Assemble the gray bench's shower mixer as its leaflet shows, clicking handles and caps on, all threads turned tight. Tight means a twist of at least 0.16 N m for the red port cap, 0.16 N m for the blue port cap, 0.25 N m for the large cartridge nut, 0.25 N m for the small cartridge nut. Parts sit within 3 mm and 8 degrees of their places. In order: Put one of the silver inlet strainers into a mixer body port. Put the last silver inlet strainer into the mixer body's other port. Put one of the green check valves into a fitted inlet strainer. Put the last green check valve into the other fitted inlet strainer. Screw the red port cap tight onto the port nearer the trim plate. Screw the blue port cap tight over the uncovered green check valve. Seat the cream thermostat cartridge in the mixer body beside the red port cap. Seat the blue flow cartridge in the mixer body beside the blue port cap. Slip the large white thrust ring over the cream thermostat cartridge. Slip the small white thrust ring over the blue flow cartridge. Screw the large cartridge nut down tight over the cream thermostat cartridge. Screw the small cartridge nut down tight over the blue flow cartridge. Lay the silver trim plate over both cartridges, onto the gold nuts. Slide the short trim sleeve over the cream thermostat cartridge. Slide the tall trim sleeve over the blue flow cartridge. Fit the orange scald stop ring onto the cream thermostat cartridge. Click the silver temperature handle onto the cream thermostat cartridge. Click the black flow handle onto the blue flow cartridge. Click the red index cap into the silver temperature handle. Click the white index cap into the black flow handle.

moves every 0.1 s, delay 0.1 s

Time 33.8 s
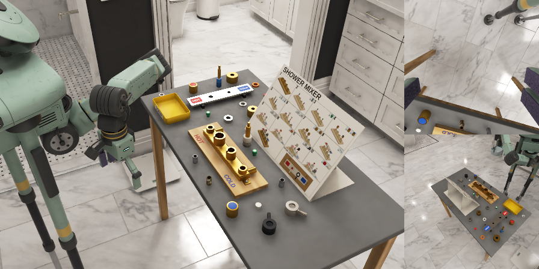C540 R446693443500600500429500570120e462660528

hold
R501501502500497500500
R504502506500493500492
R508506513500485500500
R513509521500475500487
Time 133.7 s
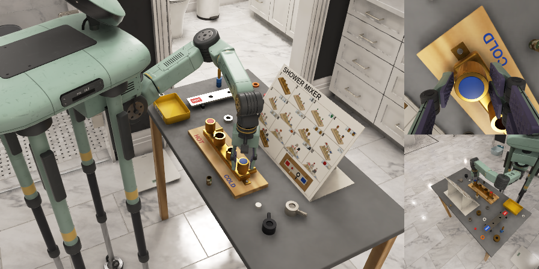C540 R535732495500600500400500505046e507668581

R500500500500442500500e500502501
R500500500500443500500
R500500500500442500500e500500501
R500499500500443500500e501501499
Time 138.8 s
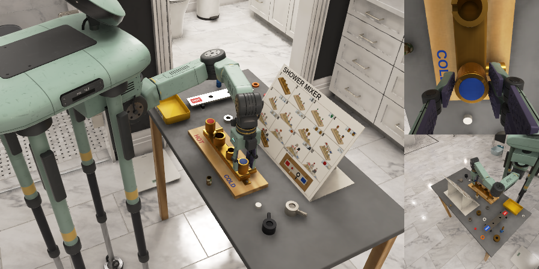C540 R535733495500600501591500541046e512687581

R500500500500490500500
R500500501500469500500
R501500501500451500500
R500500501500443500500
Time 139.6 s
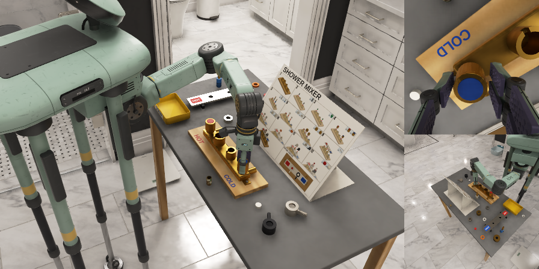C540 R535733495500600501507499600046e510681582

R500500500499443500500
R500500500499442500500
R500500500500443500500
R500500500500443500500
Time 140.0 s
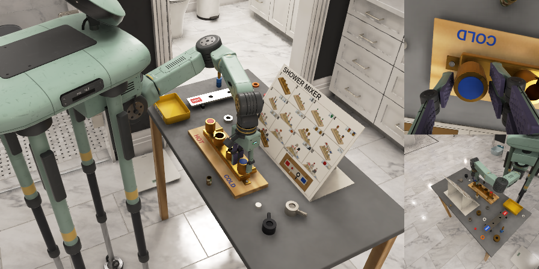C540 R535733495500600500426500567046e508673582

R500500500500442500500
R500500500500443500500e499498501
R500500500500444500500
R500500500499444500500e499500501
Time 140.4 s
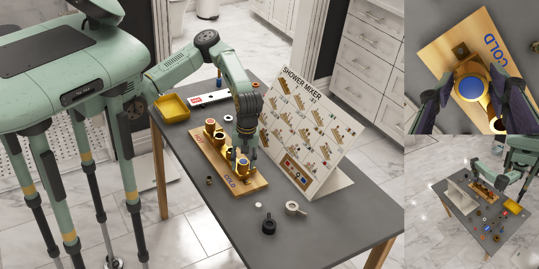C540 R535733495500600500400500503046e507669581

R500500500500442500500e500502501
R500500500500442500500
R501500500500442500500e501501499
R500499500500444500500e500502502
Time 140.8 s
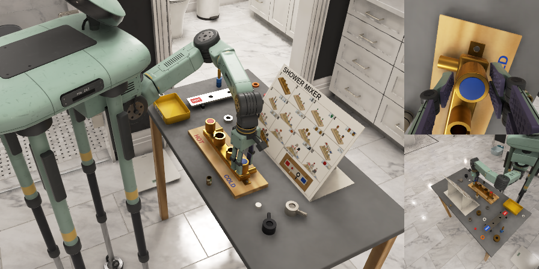C540 R535733495500600500429500430046e507669581

R500500500500443500500e501502500
R500500500500444500500e501502500
R500500500500442500500
R500500500500443500500e500501501
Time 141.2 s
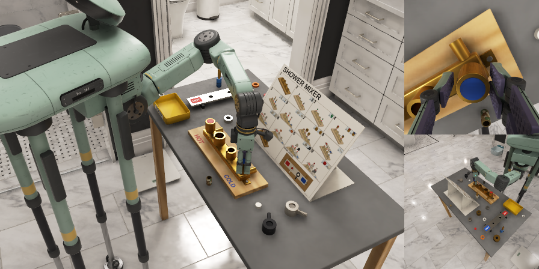C540 R535733495500600500512500401046e507669581

R500500500500453500500e501505502
R500500500500475500500
R500500500500492500500
hold
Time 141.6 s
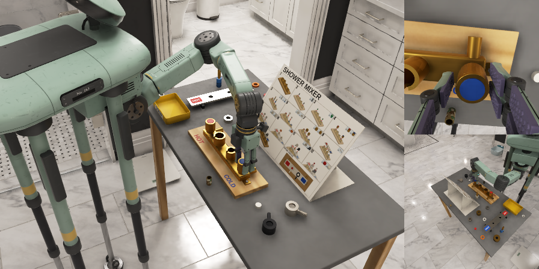C540 R535733495501600500552500415046e507670581

R500500500500500500460
R500500500500500500460
R500500500500500500460
R500500500500501500460
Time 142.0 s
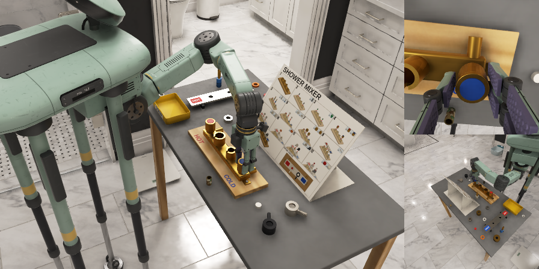C540 R535733495501600500552500415038e507670581

hold
hold
hold
hold
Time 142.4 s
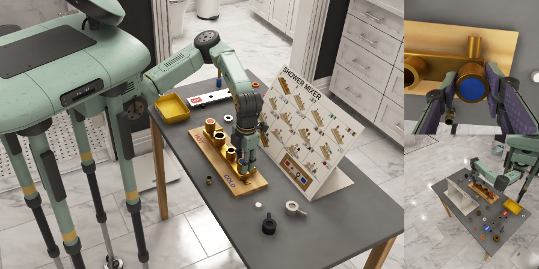C540 R535733495501600500552500414036e507670581

R500501500500510500500
R500501500500530500500
R500501500500547500500
R500501500500554500500
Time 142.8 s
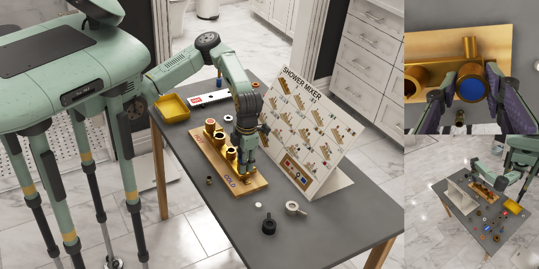C540 R535733495501600500527500404036e507672582

R499501501500555500500e505520502
R499501501500556500500
R499501501500557500500
R499501501500557500500
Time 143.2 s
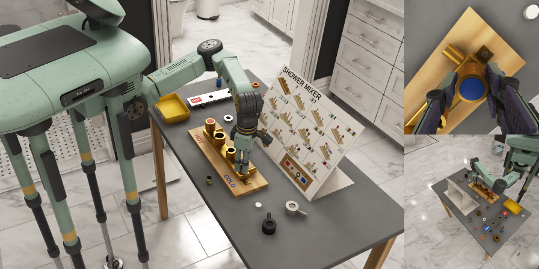C540 R535733495500600499452500412036e510679582

R499501501500555500500
R499501501501556500500
R499501502501556500500e504515498
R500501502500557500500e502509499
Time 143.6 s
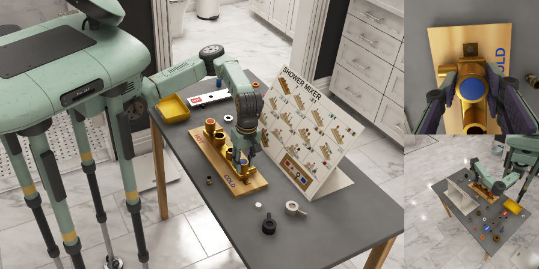C540 R535733495500600499402500481036e511685581

R500501502501556500500e499496501
R500501502501556499500
R500501502500556499500
R500501502500556499500e499499501
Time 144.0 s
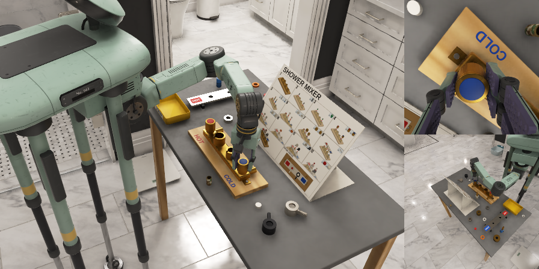C540 R535733495499600499418500557036e512686581

R500501502500555499500e498493501
R501501502500556499500
R501501502500550499500
R501501502500537499500
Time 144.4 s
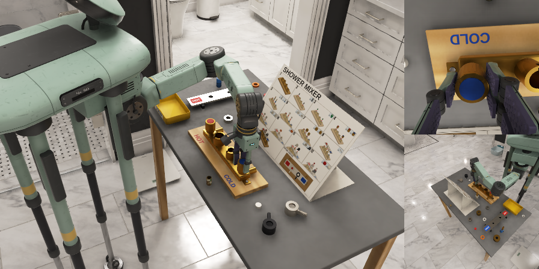C540 R535733495499600500479500598036e512686581

R501501502500525499500e499499501
R501501502500521499500e496487502
R501501502500521499500
R501501502500521499500
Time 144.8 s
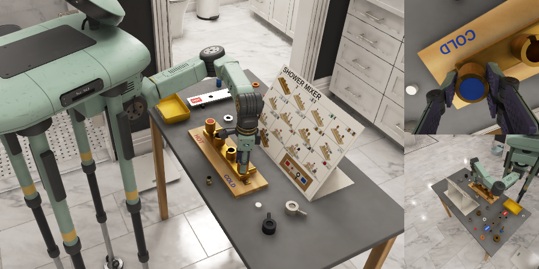C540 R535733495499600500512500599036e511684581

R501501501500521499500
R501501501500520499500
R501501501500518499500
R501501501500513500500
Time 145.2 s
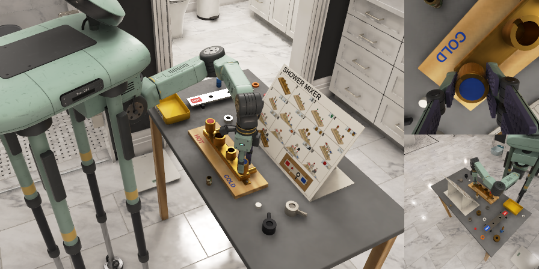C540 R535733495500600500536500593036e511685581

R500500500500495500500
hold
hold
hold
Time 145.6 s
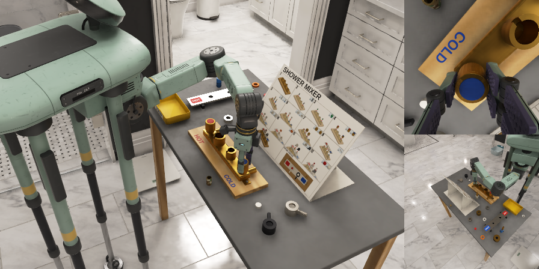C540 R535733495500600500535500594036e511685581

hold
R500500500500504500500
R500500500500508500500
R500500500500507500500
R500500500500504500500
hold
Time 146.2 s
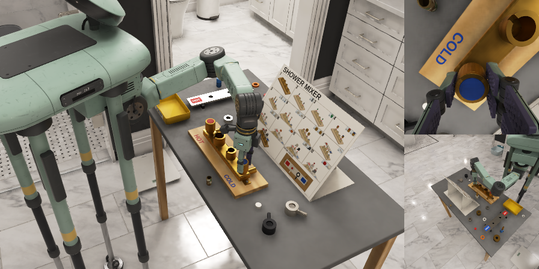C540 R535733495500600500541500591036e512685581

hold
R500500500500501500511
hold
hold
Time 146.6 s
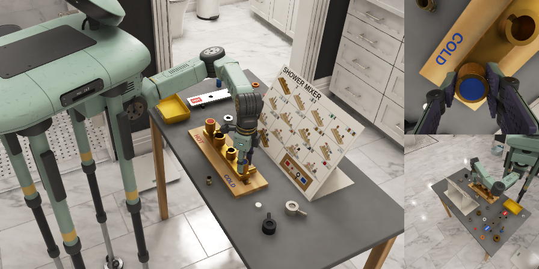C540 R535733495500600500542500591037e512685581

hold
hold
hold
R500492500
R500483501
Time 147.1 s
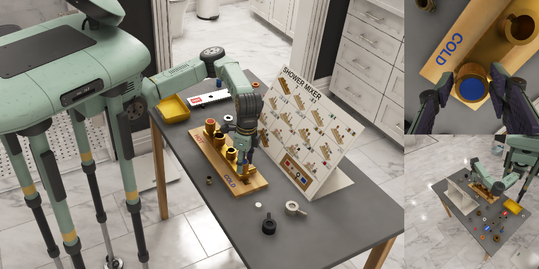C540 R535733495500600500543500591047e512685581

R501472504500499500500e493473501
R502467511500498500500e487467507
R505471527500495500500e481477518
R507481542500493500496e476493529
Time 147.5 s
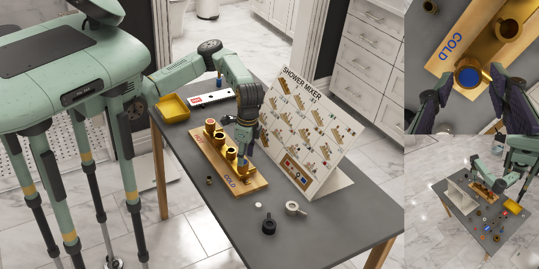C540 R535721498500600500541500591047e507675584

R510489554500491500500
R511490557500490500495e466494535
R511490558500489500500e465493532
R510490559500490500500
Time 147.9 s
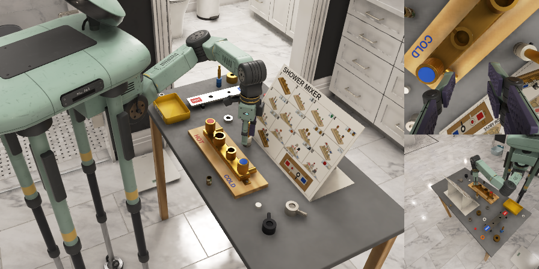C540 R539716520500600500528500596042e494673598

R508493551500492500500
R508497543501493500500
R505504526501495500500e484494509
R503510513e487487504
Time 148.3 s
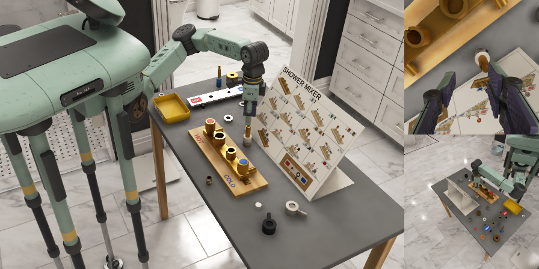C540 R543714539500600499517501598042e484674606

R501509504e492489501
hold
hold
hold
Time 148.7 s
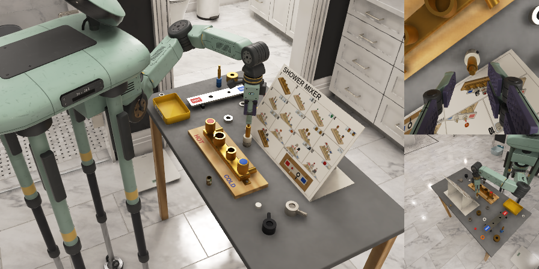C540 R543717541500600500516500599042e482671606

R500507501500500500494
R500515501500500500491
R500522501
R500525500500500500492
R500527500
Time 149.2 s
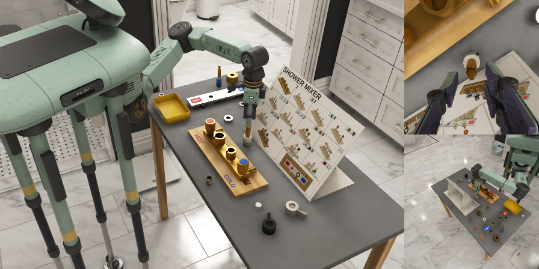C540 R543722541500600500516500599033e482674607

R500526500
R500522500
R500518500
R500511500
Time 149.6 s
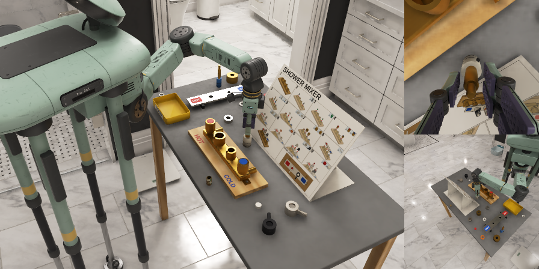C540 R543733541500600500516500599030e483680608

R500503500500500500497
hold
R500500500500500500483
R500500500
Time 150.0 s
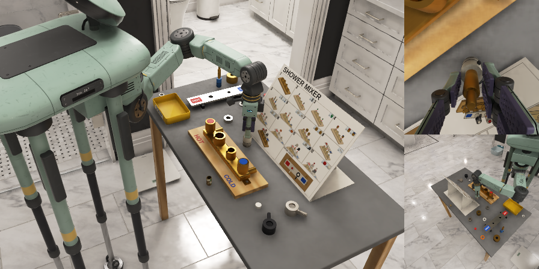C540 R543735541500600500516500599027e483680608

hold
hold
hold
hold
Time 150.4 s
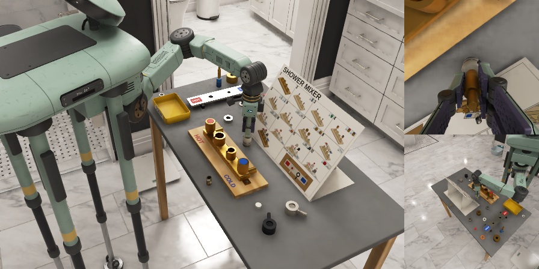C540 R543735541500600500516500599017e483680608

R500492500
R500483500500499500500
R497468499500496500500
R493458498500491500500
R487455496500482500500
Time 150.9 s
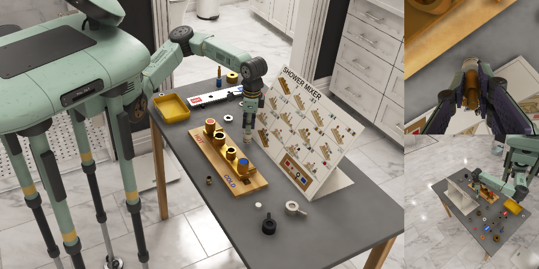C540 R542726541500600500513500599017e482674608

R480461494500472500500
R475474492500466501500
R472483491500462501500
R471489491500460501500e485487502
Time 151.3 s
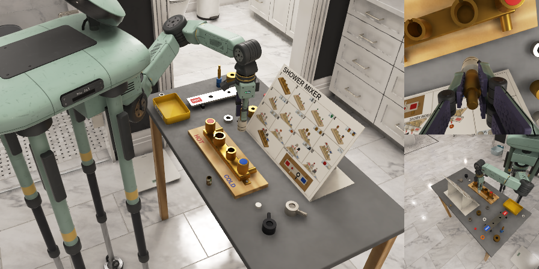C540 R534712539500600500473500596017e475663607

R471490491500459500500e486491503
R471490491500460500500e490498504
R473491492500463500500e488494503
R478500494499471501500e493501504
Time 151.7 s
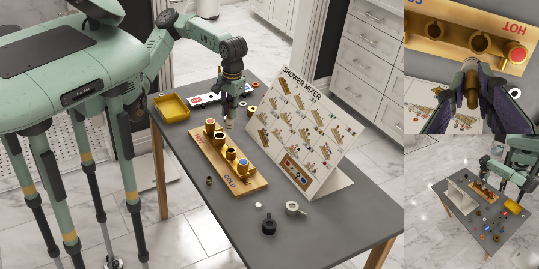C540 R522708535501600501425500566017e470660608

R485510496499479501500e499508505
R492516497499488501500e503513505
R497516498500495500500
R499511499
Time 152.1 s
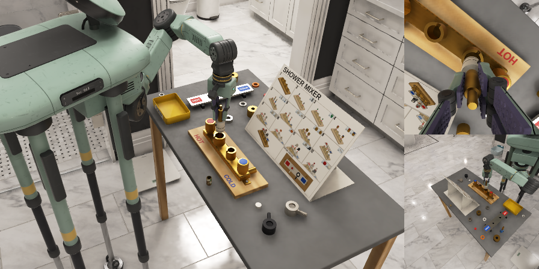C540 R517711533500600500411500545017e470663609

hold
hold
hold
R500500500
R500503501
